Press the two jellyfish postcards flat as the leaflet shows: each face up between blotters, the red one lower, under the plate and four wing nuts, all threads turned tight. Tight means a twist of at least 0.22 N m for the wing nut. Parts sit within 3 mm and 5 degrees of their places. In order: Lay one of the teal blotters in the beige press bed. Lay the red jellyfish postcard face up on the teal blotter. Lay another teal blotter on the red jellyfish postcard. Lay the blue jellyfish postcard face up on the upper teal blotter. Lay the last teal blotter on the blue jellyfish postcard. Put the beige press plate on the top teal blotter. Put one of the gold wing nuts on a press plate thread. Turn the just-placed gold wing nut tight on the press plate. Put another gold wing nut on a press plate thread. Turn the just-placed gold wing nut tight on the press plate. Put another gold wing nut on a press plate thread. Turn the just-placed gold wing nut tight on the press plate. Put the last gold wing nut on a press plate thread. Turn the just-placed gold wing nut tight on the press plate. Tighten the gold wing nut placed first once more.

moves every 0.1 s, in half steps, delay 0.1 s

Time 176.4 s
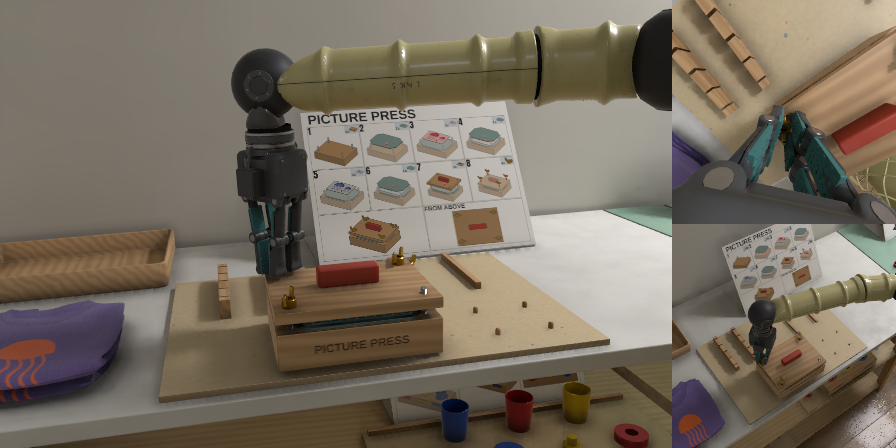C515 R476565457500600500575500434013e595505434

R500500500500496500532
R500500500500486500500
R500500500500452500500
R500500498500418500500
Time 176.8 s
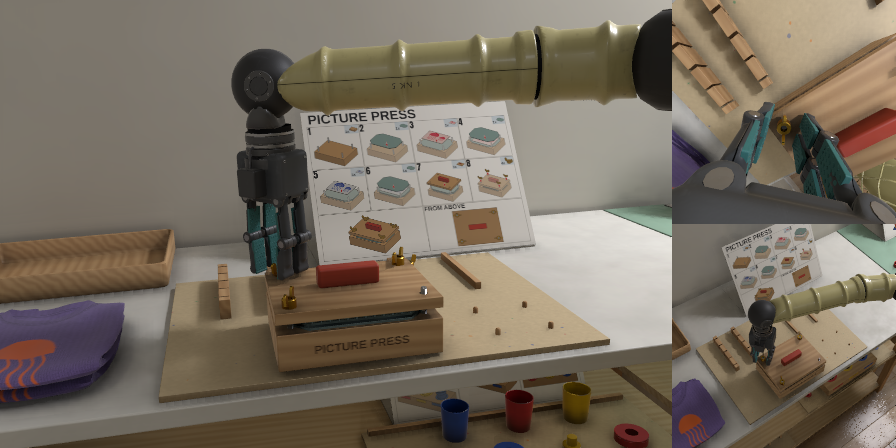C515 R476565457500600500581500442045e595505434

R500500498500402500500e500504502
R500500500500402500500
R500500500500402500500
R500498500500402500500
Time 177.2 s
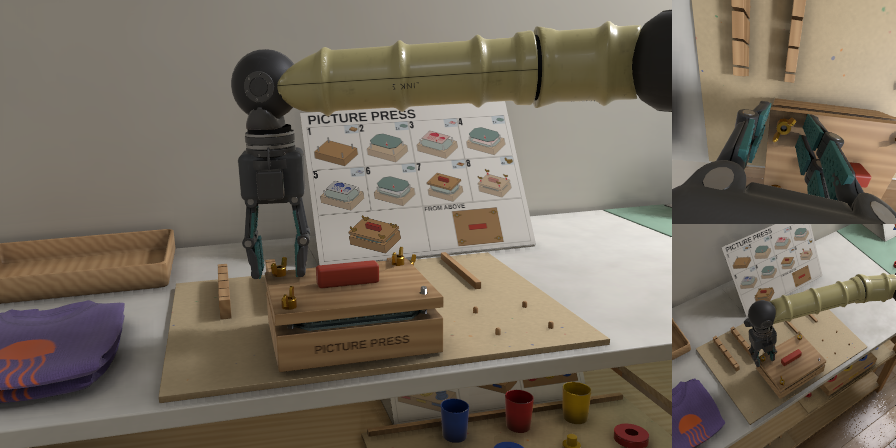C515 R476565457500600501599500511045e595505434

R500498500500400500500
R500500500500402500500e500504502
R500500500500402500500
R500500500498402498500
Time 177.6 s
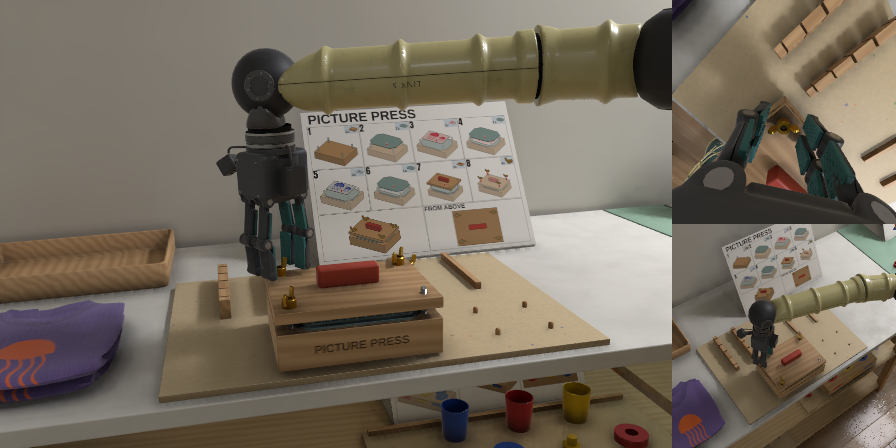C515 R476565457500600501564499577045e595505434

R500498498500404498500
R500500498500402500500e500504502
R500500500500402500500
R500500500498412500465
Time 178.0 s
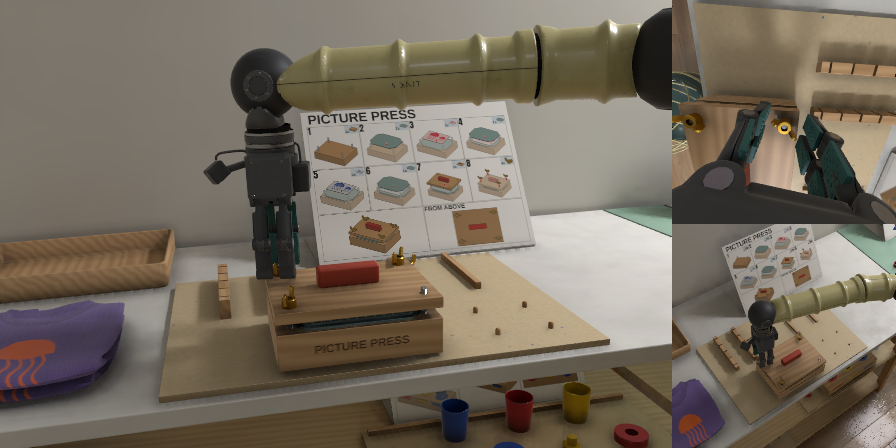C515 R476565457500600501495499600045e595505434

R500498500498444500500
R500500500500476500500
R500500500500500500500
R500500498500522500500
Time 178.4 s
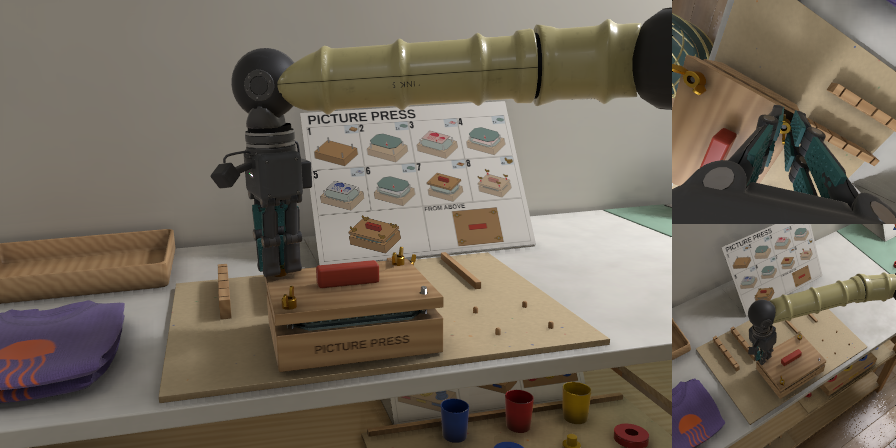C515 R476565457500600500460500592013e595505434

R500500498500558500500e500504502
R500500500502588500500
R500500500502600500500
R500500500500600500500e500504502
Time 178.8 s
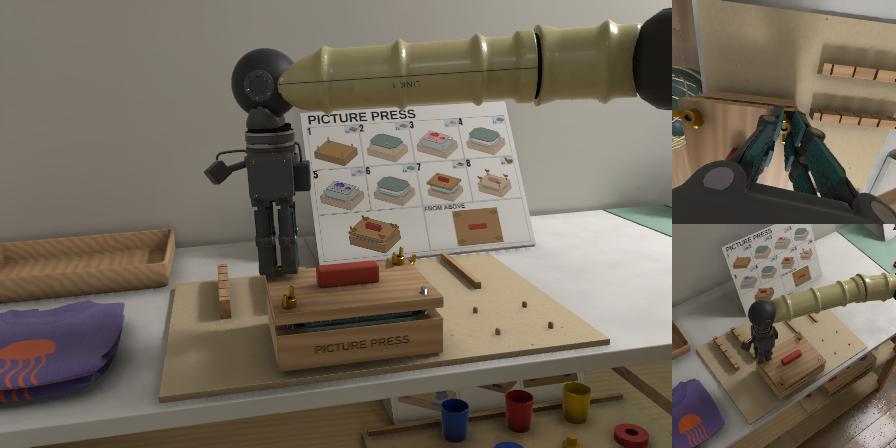C515 R476565457500600501509499600013e595505434

R500500500500598500500
R500500500500598500500
R500500500500600500500e500502502
R500500498502600500500
